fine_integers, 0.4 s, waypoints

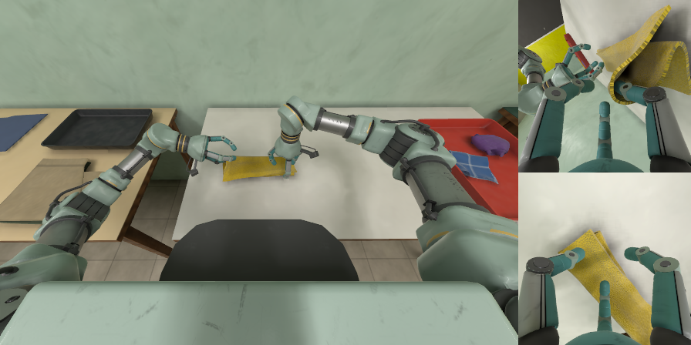R 506 -97 55, 0 0 -100, -53 85 0, 66, tips 0 -41 147, 36 21 147, -35 21 146. L 519 103 105, 4 -92 -39, -2 39 -92, 34, tips 0 24 147, 22 -13 147, -22 -13 146. Base. Head 0 54. Camera 99 1 587, 58 0 -82, 0 -100 0
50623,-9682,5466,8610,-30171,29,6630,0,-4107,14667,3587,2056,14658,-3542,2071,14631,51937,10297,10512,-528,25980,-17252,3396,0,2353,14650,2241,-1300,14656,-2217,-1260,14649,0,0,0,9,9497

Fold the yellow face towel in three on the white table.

50630,-9699,5461,8610,-30174,19,6675,0,-4197,14608,3603,2051,14651,-3542,2088,14613,49642,10096,11062,-528,26319,-16696,2177,0,1789,14563,1496,-855,14519,-1472,-865,14512,3,7,0,15,9489
